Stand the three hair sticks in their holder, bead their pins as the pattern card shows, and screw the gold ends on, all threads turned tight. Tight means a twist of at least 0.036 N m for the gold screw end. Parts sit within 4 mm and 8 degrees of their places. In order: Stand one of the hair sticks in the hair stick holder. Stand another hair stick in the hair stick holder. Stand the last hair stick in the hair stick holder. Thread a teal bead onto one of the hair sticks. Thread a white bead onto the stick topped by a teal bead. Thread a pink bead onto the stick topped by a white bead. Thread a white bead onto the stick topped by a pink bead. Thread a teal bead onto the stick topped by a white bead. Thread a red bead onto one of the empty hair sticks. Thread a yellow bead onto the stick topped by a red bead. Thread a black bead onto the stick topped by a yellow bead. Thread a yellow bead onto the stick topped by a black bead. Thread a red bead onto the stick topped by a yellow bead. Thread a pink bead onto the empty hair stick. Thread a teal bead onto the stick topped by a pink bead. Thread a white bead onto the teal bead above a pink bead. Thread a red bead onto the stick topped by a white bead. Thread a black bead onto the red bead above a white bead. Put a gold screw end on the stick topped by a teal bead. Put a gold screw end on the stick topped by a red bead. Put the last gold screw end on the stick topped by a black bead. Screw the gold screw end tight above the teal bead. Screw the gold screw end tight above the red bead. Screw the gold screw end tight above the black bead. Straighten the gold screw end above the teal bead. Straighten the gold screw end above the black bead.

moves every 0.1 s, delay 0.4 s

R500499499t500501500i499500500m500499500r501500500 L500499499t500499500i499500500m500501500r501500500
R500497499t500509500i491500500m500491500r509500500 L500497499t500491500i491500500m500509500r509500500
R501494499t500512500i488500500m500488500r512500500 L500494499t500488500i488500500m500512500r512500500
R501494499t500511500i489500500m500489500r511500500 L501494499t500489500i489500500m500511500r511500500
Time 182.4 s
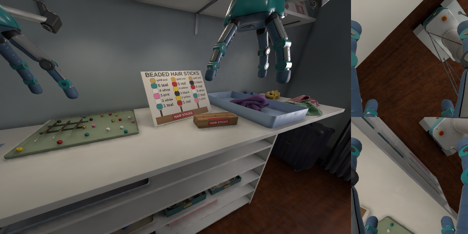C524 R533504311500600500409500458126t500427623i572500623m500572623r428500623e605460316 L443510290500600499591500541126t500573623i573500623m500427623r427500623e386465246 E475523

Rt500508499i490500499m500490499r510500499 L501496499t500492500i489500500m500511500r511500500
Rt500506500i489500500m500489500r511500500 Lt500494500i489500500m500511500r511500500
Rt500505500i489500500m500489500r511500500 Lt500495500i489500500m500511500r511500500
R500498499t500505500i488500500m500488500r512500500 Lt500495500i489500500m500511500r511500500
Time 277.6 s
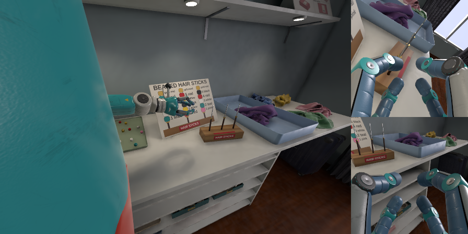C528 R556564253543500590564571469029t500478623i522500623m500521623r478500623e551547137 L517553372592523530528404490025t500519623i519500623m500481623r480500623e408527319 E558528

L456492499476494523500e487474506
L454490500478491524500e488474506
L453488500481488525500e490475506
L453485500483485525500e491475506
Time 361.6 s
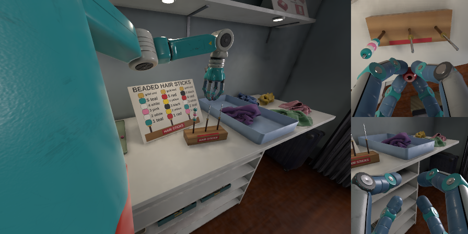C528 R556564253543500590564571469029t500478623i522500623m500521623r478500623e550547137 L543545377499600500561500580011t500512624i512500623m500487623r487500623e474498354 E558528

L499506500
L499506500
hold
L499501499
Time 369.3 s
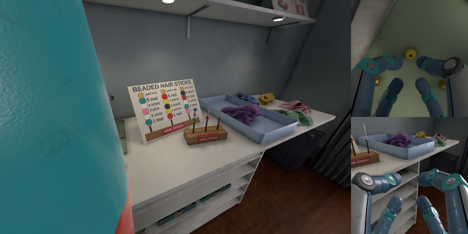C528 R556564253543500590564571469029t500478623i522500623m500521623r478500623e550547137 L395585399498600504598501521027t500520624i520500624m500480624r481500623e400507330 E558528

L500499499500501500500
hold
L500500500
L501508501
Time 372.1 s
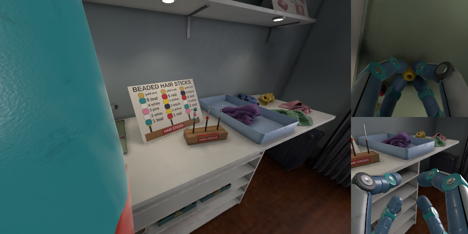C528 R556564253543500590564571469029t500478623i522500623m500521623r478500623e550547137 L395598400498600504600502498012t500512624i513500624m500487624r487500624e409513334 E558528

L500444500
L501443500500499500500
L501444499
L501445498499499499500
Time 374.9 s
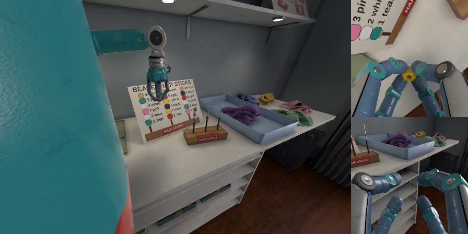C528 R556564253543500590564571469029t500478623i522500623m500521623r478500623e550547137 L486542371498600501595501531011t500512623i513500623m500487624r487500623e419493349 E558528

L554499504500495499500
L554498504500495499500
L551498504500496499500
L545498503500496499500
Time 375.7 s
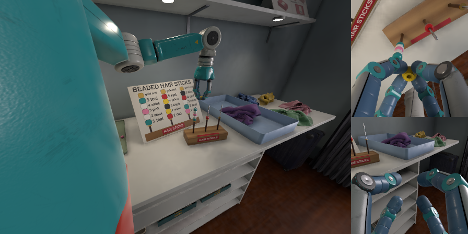C528 R556564253543500590564571469029t500478623i522500623m500521623r478500623e550547137 L533542375499600500590501544011t500512623i513500623m500487624r487500623e465499355 E558528

L500499500
L502507504
L503516510
L502516509
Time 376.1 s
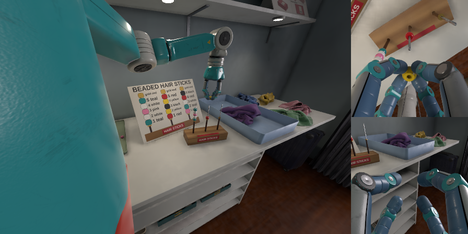C528 R556564253543500590564571469029t500478623i522500623m500521623r478500623e550547137 L541542375500600500589500546011t500512623i513500623m500487624r487500623e473499354 E558528

L501511503
L499507500
L499506499
L499506500
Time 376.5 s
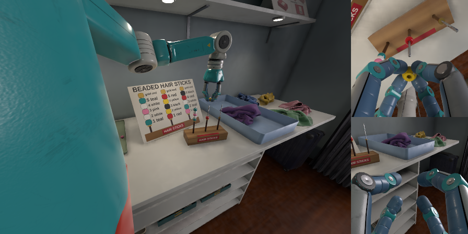C528 R556564253543500590564571469029t500478623i522500623m500521623r478500623e550547137 L542546378500600500589500546011t500512623i513500623m500487624r487500623e474500353 E558528

L499507500
hold
L500501499
L500499499m499510495
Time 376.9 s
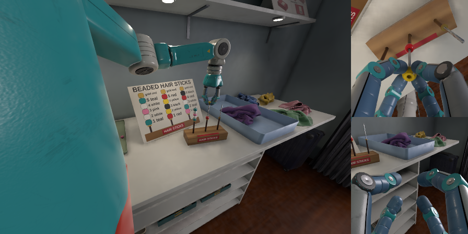C528 R556564253543500590564571469029t500478623i522500623m500521623r478500623e550547137 L542550378500600500589500546011t500512623i513500623m500487624r487500623e475501353 E558528

hold
hold
L499506500
L499516500
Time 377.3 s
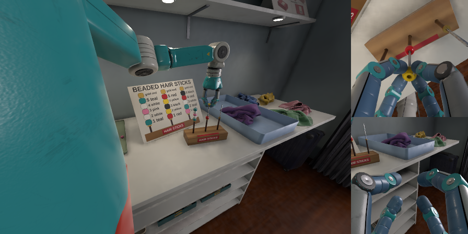C528 R556564253543500590564571469029t500478623i522500623m500521623r478500623e550547137 L542552379500600500589500546011t500512623i513500623m500487624r487500623e475502352 E558528

L499523500
L500524500
L500520500
L499515499e501510495
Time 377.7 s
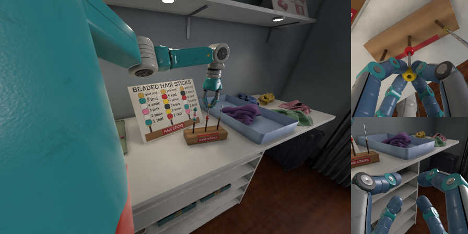C528 R556564253543500590564571469029t500478623i522500623m500521623r478500623e550547137 L542554378500600500589500546011t500512623i513500623m500487624r487500623e475502352 E558528

L499508500
L499502500
hold
hold
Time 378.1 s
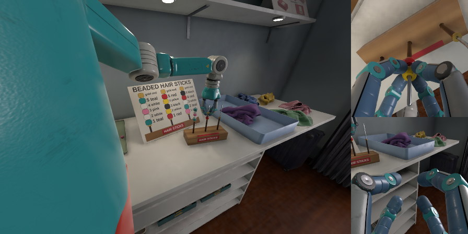C528 R556564253543500590564571469029t500478623i522500623m500521623r478500623e550547137 L542564378500600500589500546011t500512623i513500623m500487624r487500623e476506350 E558528

hold
Lt500497499i496500499m500506498r504500498
Lt500499500i499500500m500501500r501500500
L500497500t500501500i501500500m500499500r499500500
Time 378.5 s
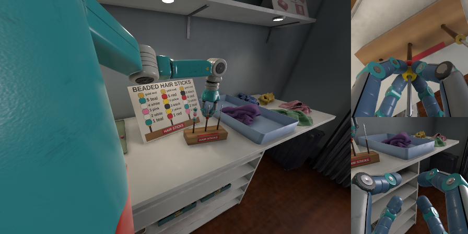C528 R556564253543500590564571469029t500478623i522500623m500521623r478500623e550547137 L542566378500600500589500546011t500512623i513500623m500487624r487500623e476508350 E558528

L500496500t500502500i502500500m500498500r497500500
L499495500t500504499i504500499m500497499r496500499
L499491499t500506499i506500499m500493499r494500499
L499478499m500494499r496500500
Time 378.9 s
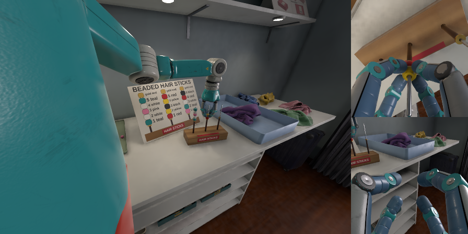C528 R556564253543500590564571469029t500478623i522500623m500521623r478500623e550547137 L542565378500600500589500546013t500513624i513500624m500487624r487500624e476507350 E558528

L500463500m500496500
L498452499m500499500
L492450497r499500500
L476462494500502500500
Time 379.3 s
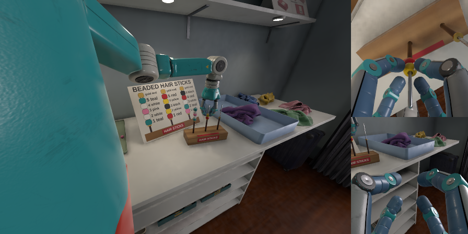C528 R556564253543500590564571469029t500478623i522500623m500521623r478500623e550547137 L542563378500600500589500546022t500518623i517500623m500482623r482500623e475507350 E558528

L459480491500504500500
L449492488500504500500e445492507
L447497487500504500500e442488504
L447499487499505500500e442488499
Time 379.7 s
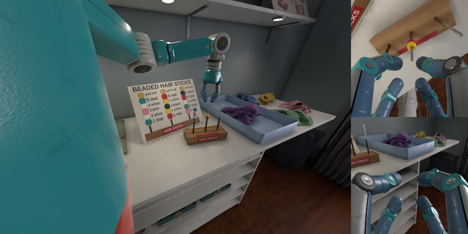C528 R556564253543500590564571469029t500478623i522500623m500521623r478500623e550547137 L540543378500600501589500546026t500520623i520500623m500480623r481500623e473500354 E558528

L447500487499505500500
L447499488500504500500
L447499487500504501500
L450499487499504501500e451477485
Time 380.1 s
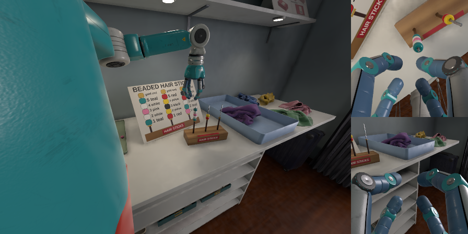C528 R556564253543500590564571469029t500478623i522500623m500521623r478500623e550547137 L518541373500600501592499540026t500520623i520500623m500480623r480500623e451496357 E558528

L454499489499504500500e457477483
L457500490500504500500e461483481
L458500489500504501500e463500478
L456500489499504501500e461512473
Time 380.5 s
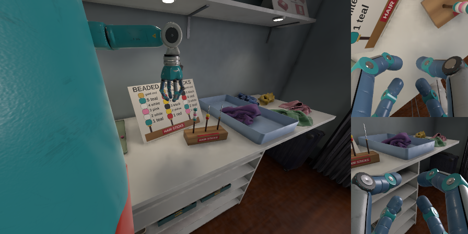C528 R556564253543500590564571469029t500478623i522500623m500521623r478500623e550547137 L496541368500600501594499534026t500520623i520500623m500480623r480500623e427487354 E558528

L452500489499504501500e460513468
L448500488500504500500
L446499487500504500500
L447499488500504501500
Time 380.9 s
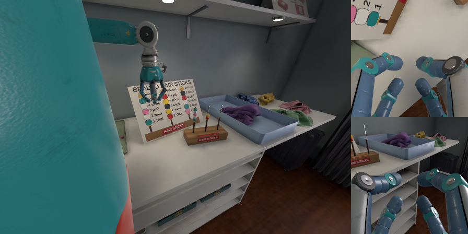C528 R556564253543500590564571469029t500478623i522500623m500521623r478500623e550547137 L477541363501600501596499529026t500520623i520500623m500480623r480500623e409481345 E558528

L448500489500505501500
L448500493500505501500e476513455
L453499509500506501500e486515468
L461499527500506501500
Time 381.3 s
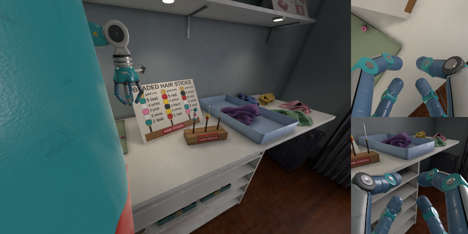C528 R556564253543500590564571469029t500478623i522500623m500521623r478500623e550547137 L455541358501600500597499523026t500520623i520500623m500480623r480500623e392487329 E558528

L468500540499506500500
L473499546499507500500
L475498548500507500500
L474498548501507501500
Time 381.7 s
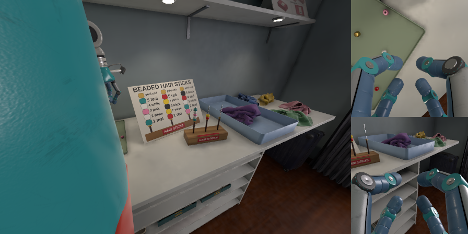C528 R556564253543500590564571469029t500478623i522500623m500521623r478500623e550547137 L434541359501600501599499515026t500520623i520500623m500480623r480500623e381492311 E558528

L474499547501507501500
L475499546501506500500
L477499543501506500500
L481499536500505500500
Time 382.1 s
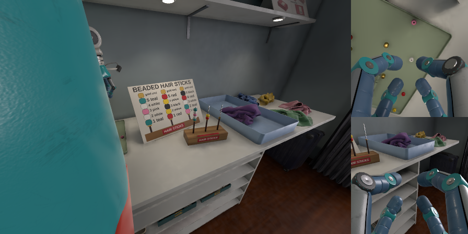C528 R556564253543500590564571469029t500478623i522500623m500521623r478500623e550547137 L422541379501600499600499505026t500520623i520500623m500480623r480500623e383490316 E558528

L489498520
L496498506501501501500
hold
hold
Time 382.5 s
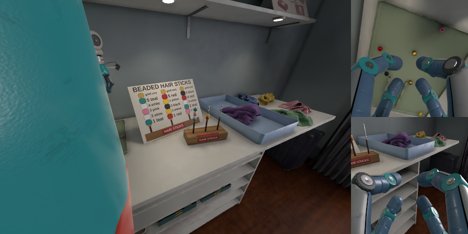C528 R556564253543500590564571469029t500478623i522500623m500521623r478500623e550547137 L411541398501600500600499496026t500520623i520500623m500480623r480500623e390486327 E558528

hold
hold
B496500496
B484500487
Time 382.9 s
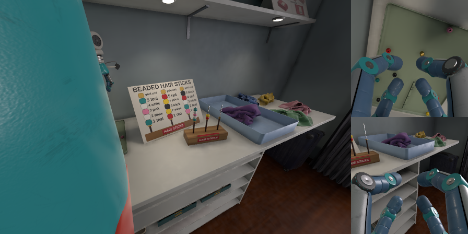C528 R556564253543500590564571469029t500478623i522500623m500521623r478500623e550547137 L409541401500600500600500494026t500520623i520500623m500480623r480500623e393485331 E558528

B470501474
R496497497 L496499498 B458501463
L498499499500500499500 B448500454
L501499500 B443500448
B443500443
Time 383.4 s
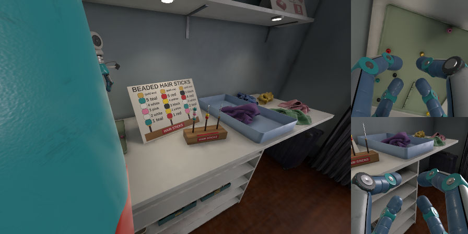C529 R556564253543500590564571469029t500478623i522500623m500521623r478500623e549547136 L409541401500600500600500494026t500520623i520500623m500480623r480500623e392485330 E558528

B447501443
R500499500 B455500449
B466500460
B481501475
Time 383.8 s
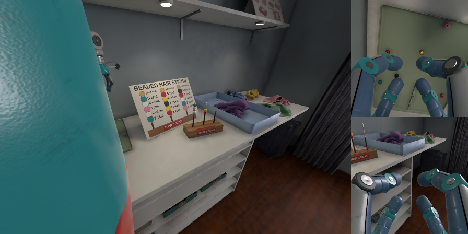C528 R556564253543500590564571469029t500478623i522500623m500521623r478500623e550547137 L410541401501600500600499494026t500520623i520500623m500480623r480500623e394486331 E558528

hold
R502500503 L501500501
L500499501
hold
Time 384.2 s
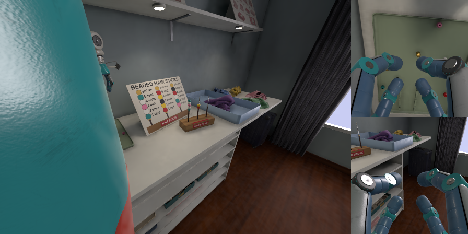C528 R556564253543500590564570469029t500478623i522500623m500521623r478500623e551547137 L410541401501600500600499494026t500520623i520500623m500480623r480500623e394486332 E558528

hold
hold
hold
hold
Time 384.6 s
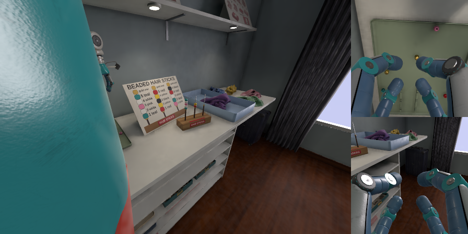C528 R556564253543500590564571469029t500478623i522500623m500521623r478500623e550547136 L409541401500600500600499494026t500520623i520500623m500480623r480500623e393485331 E558528

hold
B500500500
B496500502
B485500508
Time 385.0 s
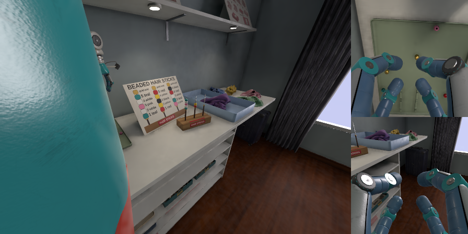C528 R556564253543500590564571469029t500478623i522500623m500521623r478500623e550547137 L409541401501600500600499494026t500520623i520500623m500480623r480500623e393485331 E558528

B471499516
B459499528
L494499496 B449498536
B443498541
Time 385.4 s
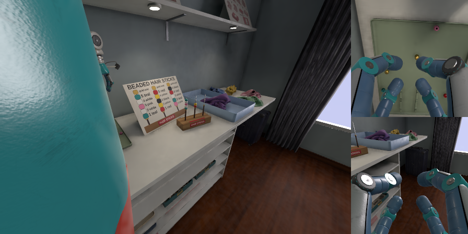C528 R556564253543500590564571469029t500478623i522500623m500521623r478500623e550547137 L409541401500600500600499494026t500520623i520500623m500480623r480500623e393485331 E558528

R500499501 L499499500 B440498542
B442498541
B449498539
B457498534
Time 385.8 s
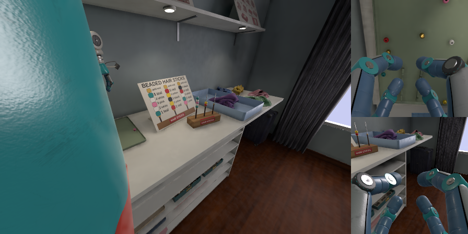C528 R556564253543500590564571469029t500478623i522500623m500521623r478500623e550547137 L409541401501600500600499494026t500520623i520500623m500480623r480500623e393485331 E558528

L502499501 B470497523
B485497513
R503500501 L504499502
hold
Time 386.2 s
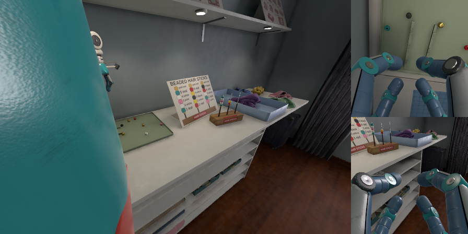C528 R556564254543500590564570469029t500478623i522500623m500521623r478500623e550547137 L409541401501600500600499494026t500520623i520500623m500480623r480500623e394485331 E558528

hold
hold
hold
hold
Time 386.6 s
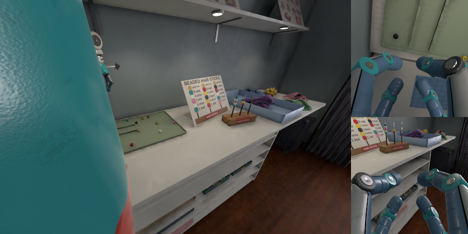C528 R556564254543500590564570469029t500478623i522500623m500521623r478500623e550547137 L409541401501600500600499494026t500520623i520500623m500480623r480500623e394485331 E558528

L498513501501502501500 B500500500
L492529502502504502500
L488540502503506502500
L488543503503507502500
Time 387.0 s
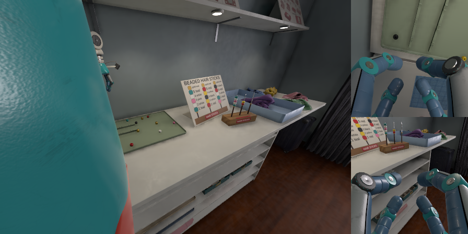C528 R556564254543500590564570469029t500478623i522500623m500521623r478500623e550547137 L409541401501600500600499494026t500520623i520500623m500480623r480500623e394485331 E558528

L490544503503506502500
L489545503503506502500
L488545503504507503500e509526499
L488543503504507503500e511526499
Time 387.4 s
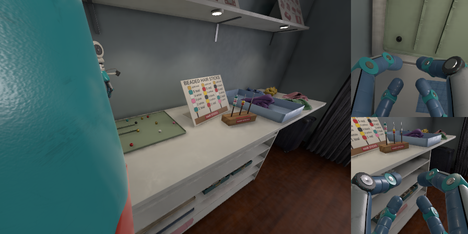C528 R556564253543500590564570469029t500478623i522500623m500521623r478500623e550547137 L407551402499600502599502489026t500520623i520500623m500480623r480500623e394490331 E558528

L490540502503506502500e512523500
L491533502502505502500
L495519501
L498505500501501500500
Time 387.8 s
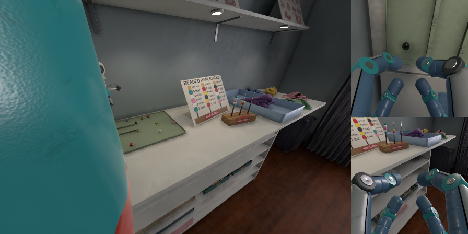C528 R556564253543500590564571469029t500478623i522500623m500521623r478500623e550547137 L402571403496600507598506479026t500520623i520500623m500480623r480500623e397499330 E558528

hold
hold
L500509501
L500518501500500499500
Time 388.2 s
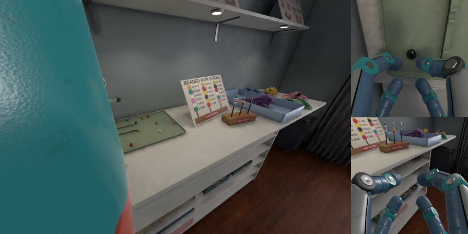C528 R556564253543500590564571469029t500478623i522500623m500521623r478500623e550547137 L398585404494599510596509472026t500520623i520500623m500480623r480500623e402507331 E558528

L500520501
L499517501
L499516501500499500500
L499514501
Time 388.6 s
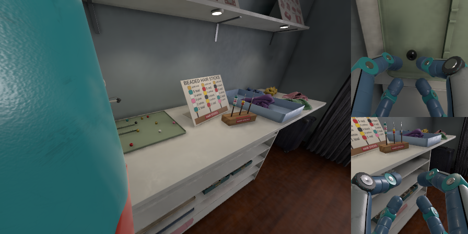C528 R556564254543500590564571469029t500478623i522500623m500521623r478500623e550547137 L398587404494599511596509472026t500520623i520500623m500480623r480500623e403508331 E558528

L500508501500500500500
hold
hold
hold
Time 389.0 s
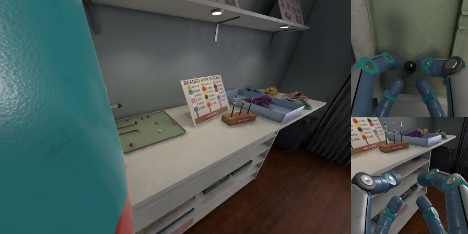C528 R556564253543500590564571469029t500478623i522500623m500521623r478500623e550547137 L398595405495599510596508472026t500520623i520500623m500480623r480500623e409512334 E558528

L499499500t500496500i496500500m500505500r504500500
hold
L500499500t500495500i496500500m500505500r504500500
Lt500495500i496500500m500506500r505500500
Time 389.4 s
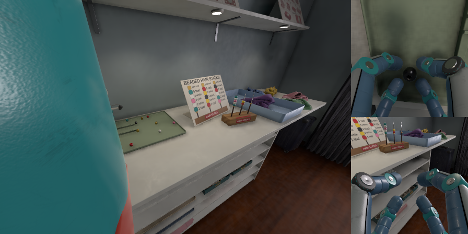C528 R556564253543500590564571469029t500478623i522500623m500521623r478500623e550547137 L398598405495599510596508472026t500520623i520500623m500480623r480500623e411513335 E558528

Lt500496500i496500500m500506500r505500500
Lt500495500i496500500m500506499r505500500
Lt500501500i495500500m500501499r500500499
L499497500i495500500r499500500
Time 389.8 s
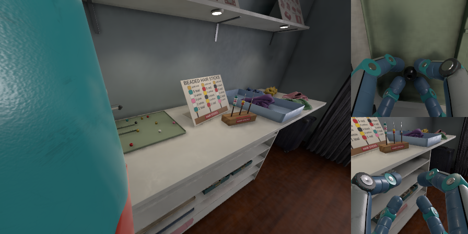C528 R556564253543500590564571469029t500478623i522500623m500521623r478500623e550547137 L398598405495599510596508472018t500516623i517500623m500484623r483500623e411513335 E558528

L499484500500499500500t500496498i496500498m500507497r506500498
L500468500500497499500t500493498i495500497m500509497r509500497
L501455499500493499500t500494498r508500497e473480490
L502451498499489499500m500507497
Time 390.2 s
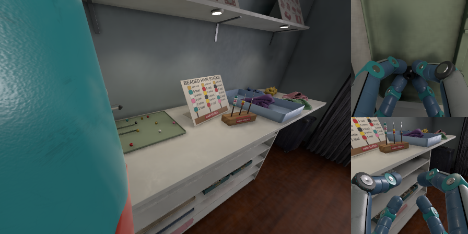C528 R556564254543500590564571469029t500478623i522500623m500521623r478500623e550547137 L398597405495599510596508472013t500513624i513500623m500487624r486500624e411513335 E558528

L509450497499486499500
L519454494498484498500m500508496
L531465490498484498500i495500497r507500496
L541475488499485498500t500494497m500509496r508500496e494493497
